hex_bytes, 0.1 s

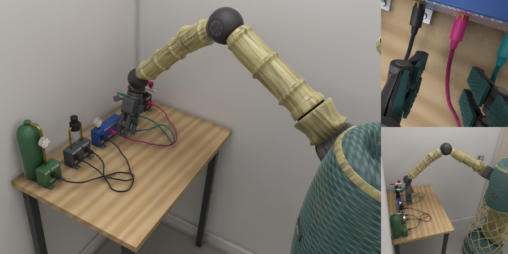R -185 939 1303, -18 94 -29, 44 34 83, 50. Base. Camera 1856, 5 57 82, 100 -9 0

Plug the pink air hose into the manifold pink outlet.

71775D78E77C7F38028CE801800803
